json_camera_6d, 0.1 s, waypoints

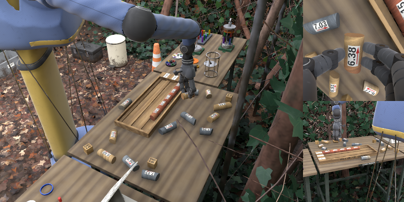R 204 -46 1433, 9 86 51, -32 -46 83, 28, tips 0 -26 176, 15 25 178, -15 25 178. Base. Camera 953, -4 -79 -61
{"arm": {"position": [0.204, -0.046, 1.433], "rotation": [-0.943, 0.236, -0.236, -0.322, -0.461, 0.827], "gripper": 0.028, "thumb": [0.000, -0.026, 0.176], "index": [0.015, 0.025, 0.178], "middle": [-0.015, 0.025, 0.178]}, "base": [0.000, 0.000, 0.000]}

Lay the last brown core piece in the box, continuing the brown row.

{"arm": {"position": [0.175, -0.038, 1.415], "rotation": [-0.910, 0.279, -0.306, -0.404, -0.440, 0.802], "gripper": 0.013, "thumb": [0.000, 0.000, 0.165], "index": [0.015, 0.003, 0.170], "middle": [-0.015, 0.004, 0.171]}, "base": [0.000, 0.000, 0.001]}
